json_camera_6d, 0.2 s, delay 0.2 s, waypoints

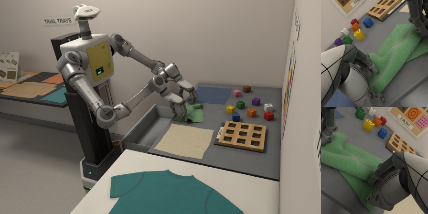R 110 42 1419, 12 88 46, 93 6 -36, 20, tips 16 33 134, 25 69 136, 7 69 136, -11 69 131. L 175 -37 1553, 11 88 47, -85 -16 51, 48, tips 13 -18 134, 25 -83 136, 6 -82 135, -11 -83 131. Base. Camera 1528, -11 -88 -47
{"right": {"position": [0.110, 0.042, 1.419], "rotation": [0.347, -0.473, 0.810, 0.930, 0.060, -0.364], "gripper": 0.020, "thumb": [0.016, 0.033, 0.134], "index": [0.025, 0.069, 0.136], "middle": [0.007, 0.069, 0.136], "ring": [-0.011, 0.069, 0.131]}, "left": {"position": [0.175, -0.037, 1.553], "rotation": [-0.519, 0.452, -0.726, -0.847, -0.159, 0.507], "gripper": 0.048, "thumb": [0.013, -0.018, 0.134], "index": [0.025, -0.083, 0.136], "middle": [0.006, -0.082, 0.135], "ring": [-0.011, -0.083, 0.131]}, "base": [0.000, 0.000, 0.000]}

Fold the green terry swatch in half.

{"right": {"position": [0.111, 0.017, 1.403], "rotation": [0.363, -0.470, 0.805, 0.924, 0.068, -0.377], "gripper": 0.021, "thumb": [0.015, 0.032, 0.135], "index": [0.025, 0.069, 0.135], "middle": [0.007, 0.069, 0.136], "ring": [-0.011, 0.069, 0.131]}, "left": {"position": [0.177, -0.063, 1.537], "rotation": [-0.521, 0.449, -0.726, -0.847, -0.164, 0.506], "gripper": 0.049, "thumb": [0.014, -0.018, 0.134], "index": [0.025, -0.082, 0.136], "middle": [0.006, -0.083, 0.135], "ring": [-0.011, -0.083, 0.131]}, "base": [0.001, 0.000, 0.000]}
